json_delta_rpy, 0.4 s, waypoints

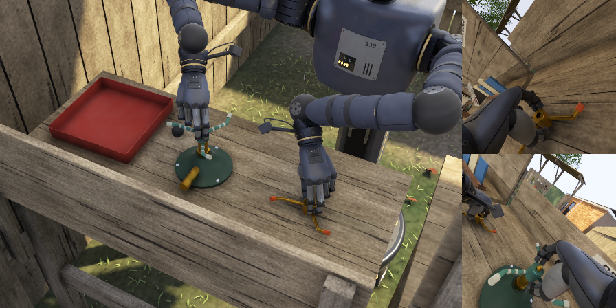R 529 -215 128, 22 17 -96, 77 57 28, 42, tips 15 18 124, 24 75 126, 6 75 125, -10 40 66, -22 39 59. L 503 79 27, 20 19 -96, -69 -67 -28, 40, tips 15 -19 124, 24 -74 125, 6 -74 125, -10 -40 66, -22 -39 60. Camera 1260 359 980, -59 -39 -71, -56 83 1

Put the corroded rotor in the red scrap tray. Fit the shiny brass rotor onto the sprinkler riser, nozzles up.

{"right": {"position": {"x": -0.1, "y": -0.2, "z": 0.2}, "rotation": {"roll": 0.0, "pitch": 0.1, "yaw": -0.8}, "grip": 0.32, "thumb": {"thumb_x": 0.1, "thumb_y": 6.1, "thumb_z": 0.0}, "index": {"index_x": 0.0, "index_y": -7.5, "index_z": 0.0}, "middle": {"middle_x": 0.0, "middle_y": -4.9, "middle_z": 0.0}, "ring": {"ring_x": -0.1, "ring_y": -0.2, "ring_z": -0.5}, "little": {"little_x": 0.2, "little_y": 0.0, "little_z": 0.0}}, "left": {"position": {"x": 0.1, "y": 0.0, "z": -0.3}, "rotation": {"roll": -0.1, "pitch": -0.1, "yaw": -0.2}, "grip": 0.31, "thumb": {"thumb_x": 0.0, "thumb_y": -5.0, "thumb_z": 0.0}, "index": {"index_x": 0.0, "index_y": 4.9, "index_z": 0.0}, "middle": {"middle_x": 0.0, "middle_y": 6.1, "middle_z": 0.1}, "ring": {"ring_x": 0.0, "ring_y": 0.0, "ring_z": 0.4}, "little": {"little_x": 0.2, "little_y": 0.0, "little_z": 0.1}}}
